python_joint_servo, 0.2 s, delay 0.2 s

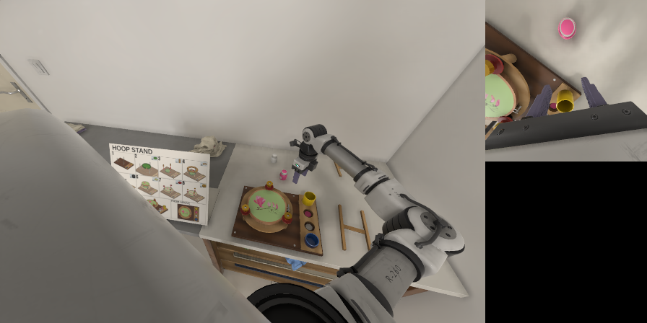R joints 30 87 -87 91 86 -93 -18, 778 144 107, 0 -1 -100, 98 -20 0, 58. Torso joints 654. Base. Camera 236 51 651, 58 45 -68, 61 -79 0
arm.servo_j([0.522, 1.512, -1.523, 1.580, 1.505, -1.629, -0.315])
arm.gripper.move(0.058)
torso.move(0.654)
base.move(0.000, 0.000, 0.000)

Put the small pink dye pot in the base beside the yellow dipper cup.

arm.servo_j([0.281, 1.518, -1.526, 1.306, 1.497, -1.607, -0.234])
torso.move(0.651)
